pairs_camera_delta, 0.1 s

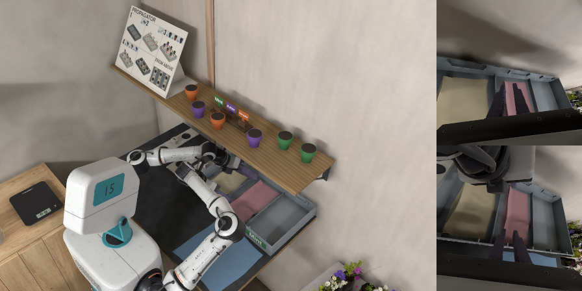R 28 221 1540, 59 48 65, 64 22 -74, 20. L 155 137 1647, 74 43 51, 57 -1 -82, 20. Base. Camera 2153, -1 -75 -66

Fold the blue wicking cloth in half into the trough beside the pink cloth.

R: position x=-6 y=-2 z=-18 rotation rx=+3.0 ry=-0.2 rz=+3.2 grip=+8 | L: position x=-21 y=+3 z=-12 rotation rx=+0.5 ry=+0.6 rz=-2.2 grip=+8 | base forward=+0 left=+0 turn_left=+0.0
